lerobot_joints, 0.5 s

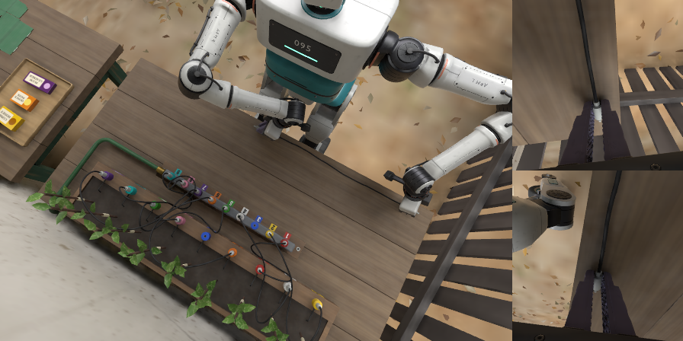R joints 88 -3 -113 110 -92 93 19, 266 -55 17, 3 -42 -91, 100 8 0, 11. L joints 76 100 -105 123 -128 77 -56, 266 561 17, 0 43 -90, -100 0 0, 11. Torso joints 337. Base. Camera 632 154 1040, -20 -13 -97, -50 86 -2
{"right_j1.pos": 87.5, "right_j2.pos": -2.8, "right_j3.pos": -113.0, "right_j4.pos": 109.9, "right_j5.pos": -92.2, "right_j6.pos": 93.1, "right_j7.pos": 19.1, "right_grip.pos": 9, "left_j1.pos": 76.2, "left_j2.pos": 100.0, "left_j3.pos": -105.3, "left_j4.pos": 122.7, "left_j5.pos": -127.8, "left_j6.pos": 77.1, "left_j7.pos": -56.4, "left_grip.pos": 9, "t1.pos": 336.8, "forward.pos": 0.0, "left.pos": 0.0, "turn_left.pos": 0.0}

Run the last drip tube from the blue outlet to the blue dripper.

{"right_j1.pos": 95.4, "right_j2.pos": 2.4, "right_j3.pos": -102.3, "right_j4.pos": 112.5, "right_j5.pos": -85.6, "right_j6.pos": 96.2, "right_j7.pos": 18.0, "right_grip.pos": 0, "left_j1.pos": 84.2, "left_j2.pos": 101.1, "left_j3.pos": -96.9, "left_j4.pos": 127.8, "left_j5.pos": -115.3, "left_j6.pos": 87.8, "left_j7.pos": -57.7, "left_grip.pos": 0, "t1.pos": 335.0, "forward.pos": 0.0, "left.pos": 0.0, "turn_left.pos": 0.0}
